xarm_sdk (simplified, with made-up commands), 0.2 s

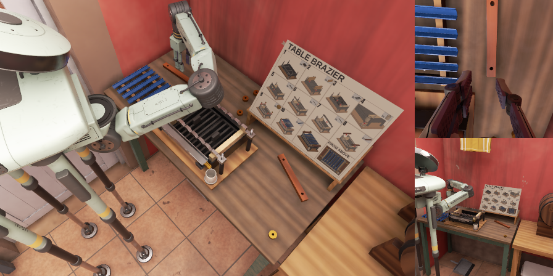R 630 268 135, 0 -1 -100, 94 33 0, 38. Base. Camera 281 -621 1022, 25 48 -84, 89 -46 0
arm.set_servo_cartesian([629.9, 268.4, 134.8, -179.9, 0.3, 109.5])
arm.set_gripper_position(269)
base.move(0.0, 0.0, 0.0)

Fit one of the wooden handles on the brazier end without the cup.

arm.set_servo_cartesian([627.4, 311.3, 97.8, -180.2, 0.0, 110.0])
base.move(0.0, -0.1, 0.0)
